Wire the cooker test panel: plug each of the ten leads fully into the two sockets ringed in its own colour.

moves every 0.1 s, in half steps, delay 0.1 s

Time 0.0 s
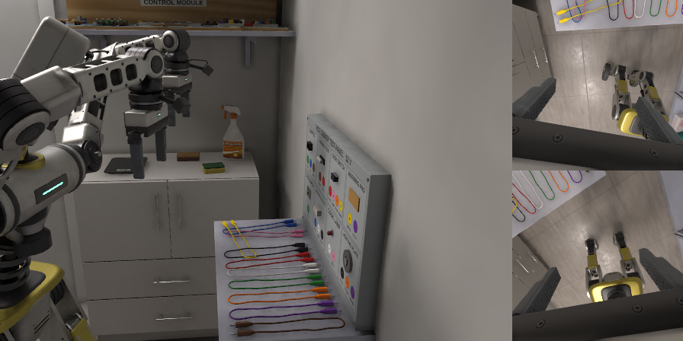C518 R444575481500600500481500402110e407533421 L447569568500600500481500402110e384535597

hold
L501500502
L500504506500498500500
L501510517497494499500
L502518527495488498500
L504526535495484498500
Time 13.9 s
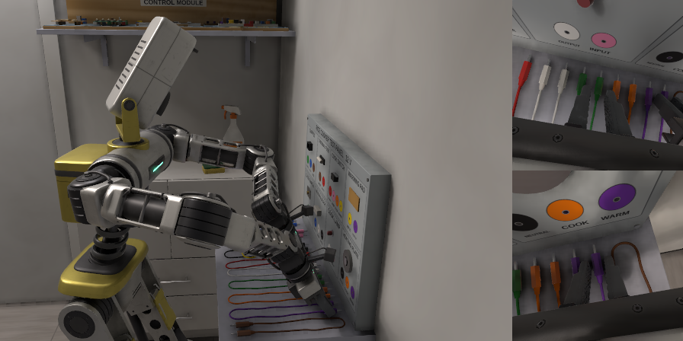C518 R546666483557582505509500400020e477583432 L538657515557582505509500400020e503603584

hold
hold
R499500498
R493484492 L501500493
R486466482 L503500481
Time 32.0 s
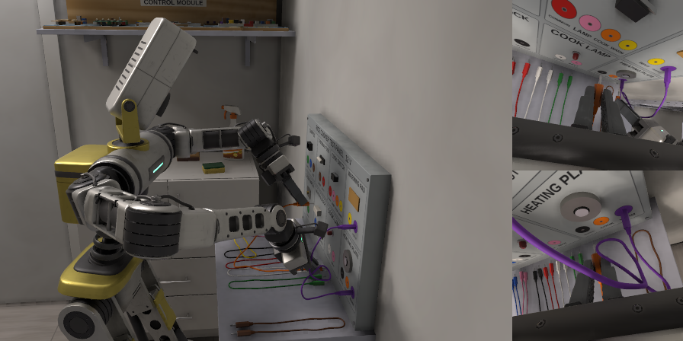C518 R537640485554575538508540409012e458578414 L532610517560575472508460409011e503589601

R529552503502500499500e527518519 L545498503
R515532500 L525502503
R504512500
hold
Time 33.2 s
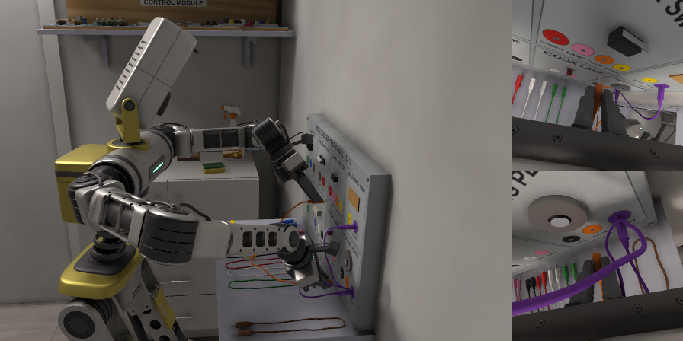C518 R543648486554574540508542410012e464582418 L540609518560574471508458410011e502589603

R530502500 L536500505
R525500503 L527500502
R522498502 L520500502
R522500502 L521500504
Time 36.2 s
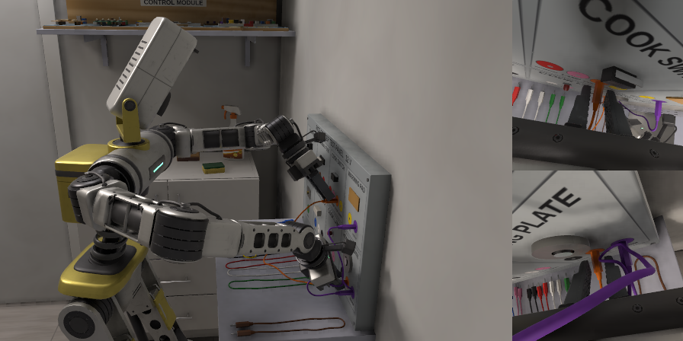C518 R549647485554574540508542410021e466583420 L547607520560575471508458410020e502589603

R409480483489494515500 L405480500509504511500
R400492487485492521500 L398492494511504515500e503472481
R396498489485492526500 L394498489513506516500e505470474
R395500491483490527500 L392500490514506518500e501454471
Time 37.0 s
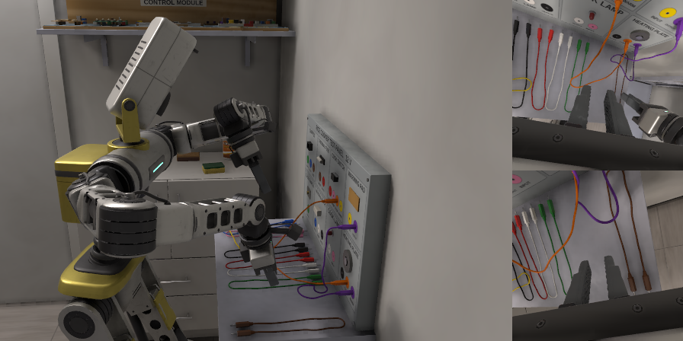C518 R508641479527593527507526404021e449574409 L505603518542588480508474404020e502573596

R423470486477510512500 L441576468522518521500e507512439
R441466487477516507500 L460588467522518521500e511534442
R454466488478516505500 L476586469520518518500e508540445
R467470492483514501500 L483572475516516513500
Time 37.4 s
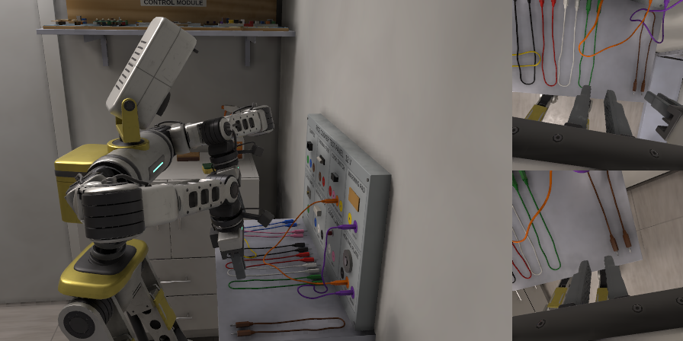C518 R491635476519598509499510400021e445567409 L491619511526596492499491400020e503573583

R476478495487510501500 L488550481510510509500
R488490496 L494524490504504505500
L499506498501502502500
hold
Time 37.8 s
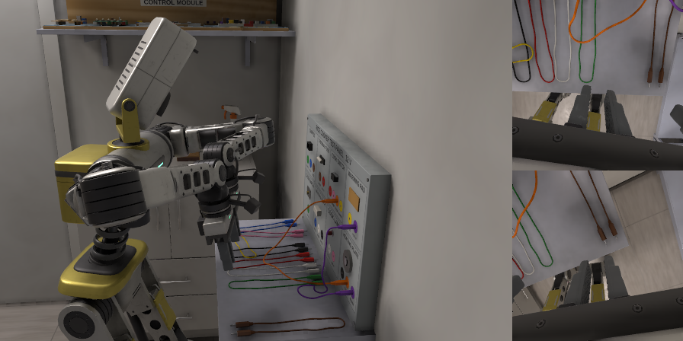C518 R486630474519598498491500400021e445563411 L488630507519598499492500400020e503579576

hold
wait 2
R501500502 L502500499
hold
hold
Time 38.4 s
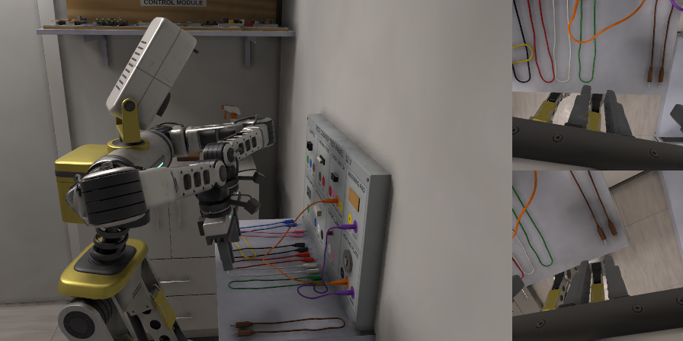C518 R486630475519598498491500400021e445563411 L489630507519598498491500400020e504579576

hold
B501500503
B501500513
B500500530
R503500501 L501500502 B500500546
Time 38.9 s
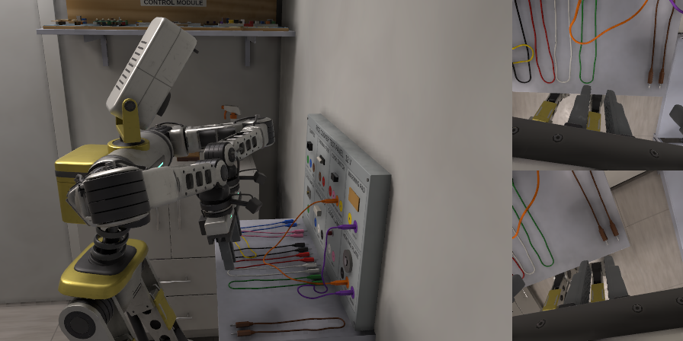C518 R487630476519598499493500400021e448563412 L489630508519598499493500400020e503579577

R502500504 B500500557
L501500502 B500500564
B500500566
B500500562
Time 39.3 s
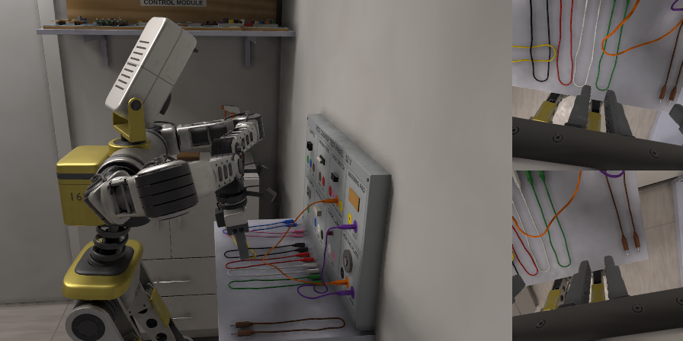C518 R495630489519598502509500400021e467563420 L492630522519598502509500400020e494579592

B500500553
B500500539
B500500523
R499500498
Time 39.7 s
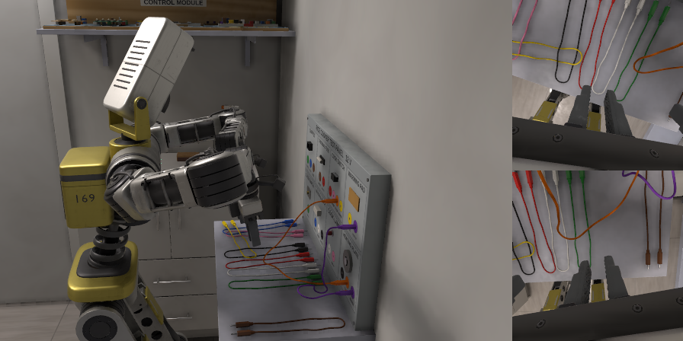C518 R500630504518598505525500403021e484562431 L492630535518598504525500403020e483579605

R500500496 L501500497
hold
R500500500
hold
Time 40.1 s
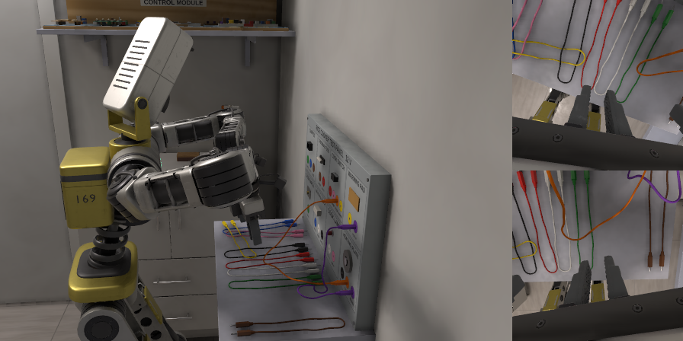C518 R501630504518598505527500404021e485563431 L492630536518598505526500404020e482579606

hold
hold
R488506496499514503486 L501506497500514500486
R476516488500526504500 L501516491500526500500
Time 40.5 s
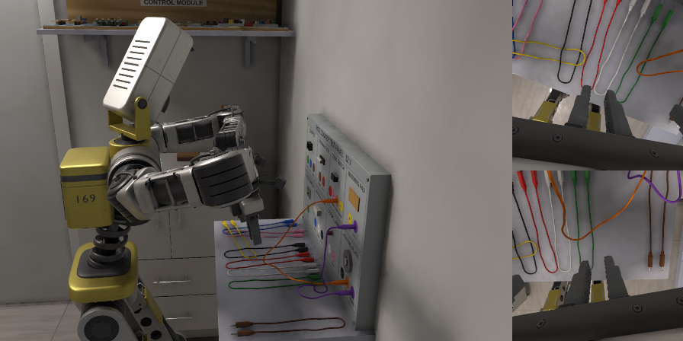C518 R501630504518598505525500403018e485563431 L492630536518598505525500403020e482579606

R480546472500524504500 L503546475500524500500
R490574454500516504500 L505574455500516500500
R498588449500508504500 L508588447500508500500
R503588449e478570457 L510588446
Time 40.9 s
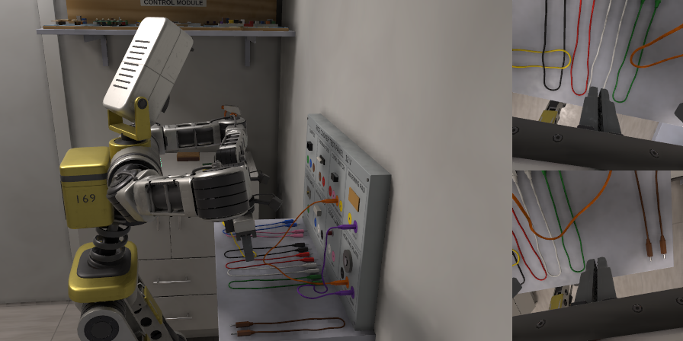C518 R497642497515599502510500400003e485568428 L493642529518598502510500400003e483585602

R504584451499500503500e472576458 L514586451499500498500
R503578454e467570462 L525576455500500494500
R502554469 L556548473500500485500
R502528484500500500500 L587518490501500476500e501496480
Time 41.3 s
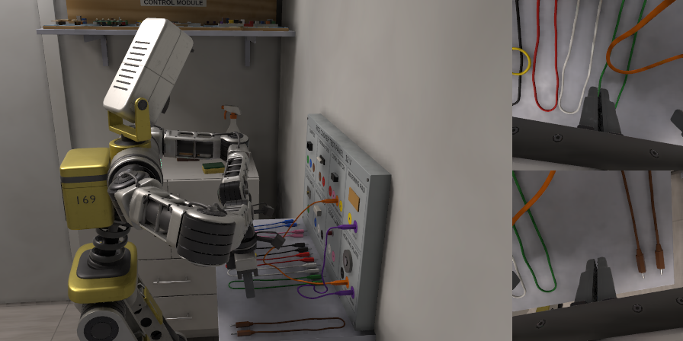C518 R498660487513599501509500400003e479583419 L498660519522598502509500400003e485595590

R502510495 L603500503501500471500e501484487
Re497506497 L610490509503500471500e499486492
L610486511502498469500e501490491
L606484511502498469517e500492489
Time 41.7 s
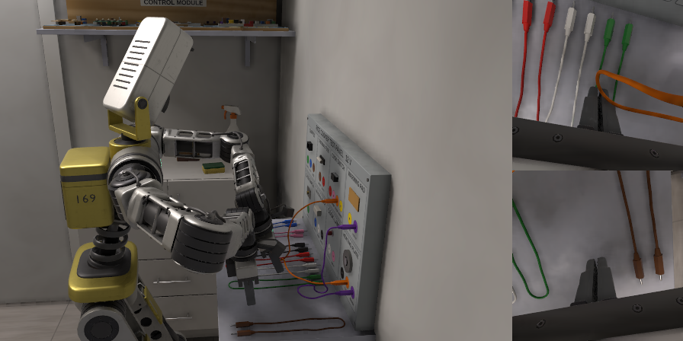C518 R498662486513599501509500400003e477586418 L521660520541591504510500400003e485594587

L590486509503500475500e499496492
L570490506502500480500e499498487
L538496504
hold
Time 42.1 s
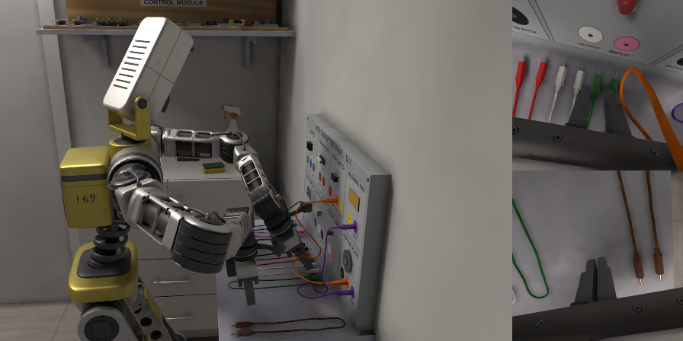C518 R498662486513599501509500400003e477586418 L538657521557582506510500401020e485593584

hold
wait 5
R499500498
L499500498
hold
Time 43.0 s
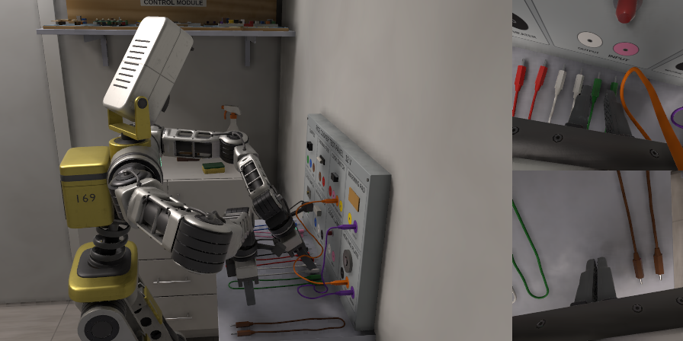C518 R498662486513599501509500400003e477586418 L539657521557582506510500401020e485593584

hold
hold
L510522503
L520542507
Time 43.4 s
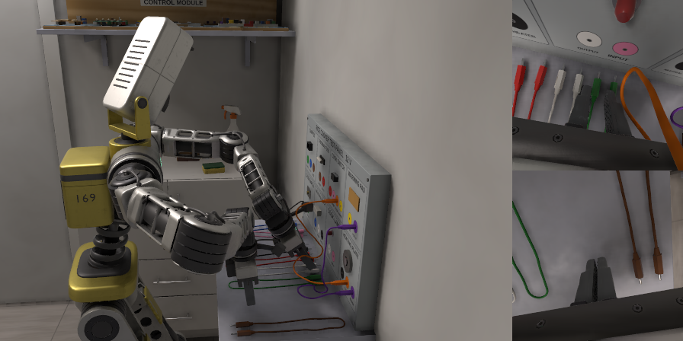C518 R498662486513599501509500400003e477586417 L539657521557582506510500401020e485593584

R500500500 L520546507
L513536501499502498500
L506520500
hold
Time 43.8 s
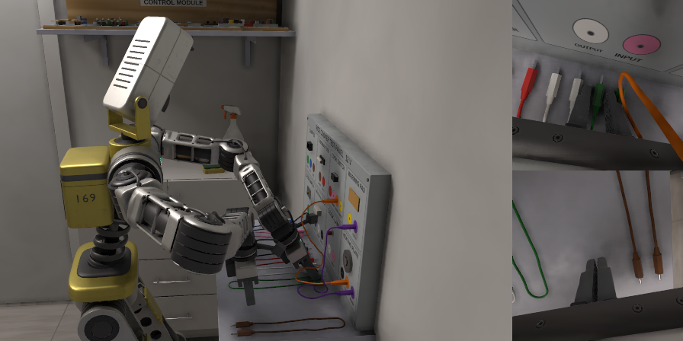C518 R498662486513599501509500400003e477586417 L543667522557582506510500400020e484599582

hold
L501502502500500500480
hold
hold
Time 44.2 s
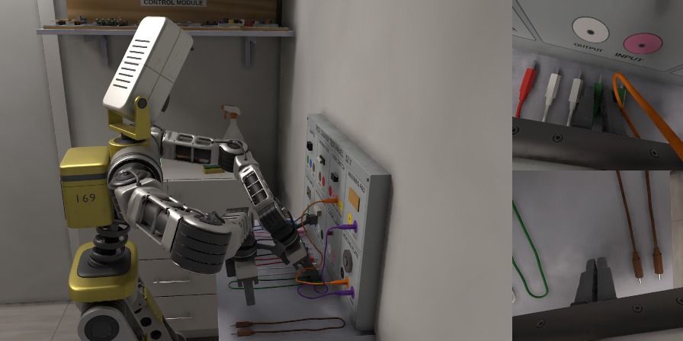C518 R498662486513599501509500400003e477586417 L543667522557582505510500400011e484599582

hold
R501500502 L498498501
R499500509 L490484508
R498500522499500498500 L482466518
R500500548500500496500 L474466543e503468555
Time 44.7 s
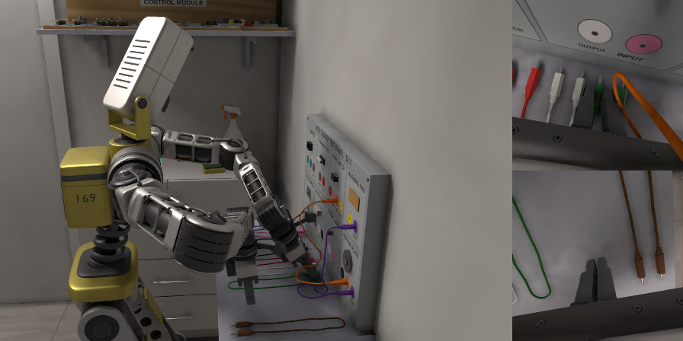C518 R498662487513599501509500400003e478586418 L541664523557582505510500400011e484598584

R501500571501500493500 L467476567e499468576
R505498586502500488500 L465482583e493470587
R515498589501500487500 L465482583
R548494569502500480500 L473486561
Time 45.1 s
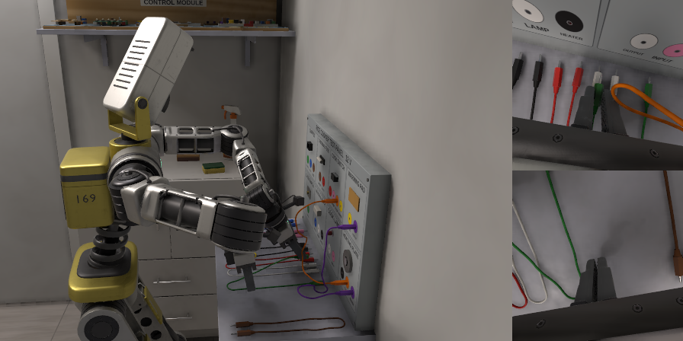C518 R499662503520598502509500400003e492585431 L534659538558582505509500400011e484591599

R583490544503502475500 L484492535
R600488524504502472500e512492523 L493496514
R605488513503500471500
R605486509503500471500
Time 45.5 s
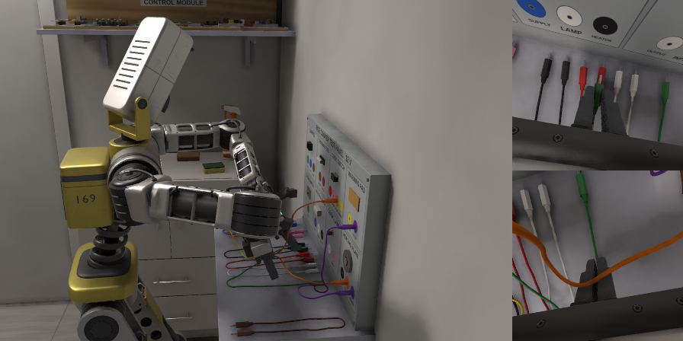C518 R517660512538592503508500400003e500584443 L531657545557582505510500400011e482589608

R601486508504500472517
R585488508501500476500
R565490506501500482500
R536494503503500490500
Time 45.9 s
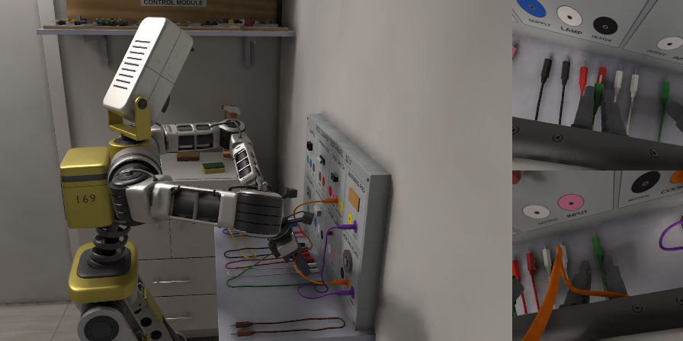C518 R537657514555584504508499400020e501584445 L531657545557582506510500400011e482589608

hold
hold
hold
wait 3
R511522500
